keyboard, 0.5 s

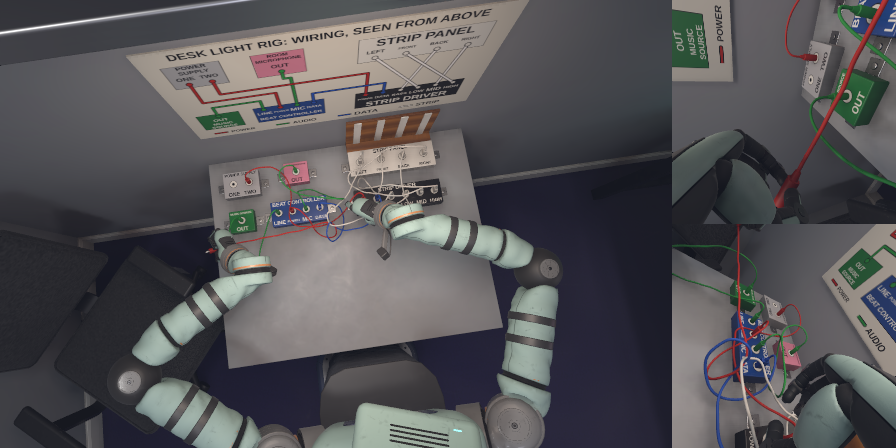R 48 1025 196, 0 100 0, -81 0 59, 11, tips 14 22 90, 15 56 92, 6 36 62. L -313 1001 108, -62 76 -19, 29 -1 -96, 1, tips 17 -28 90, 15 -47 92, 5 -38 53. Base. Camera 1150, -2 99 17, 100 2 0

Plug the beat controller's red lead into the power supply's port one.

L> a16 r6 w8 e3 j1 x1
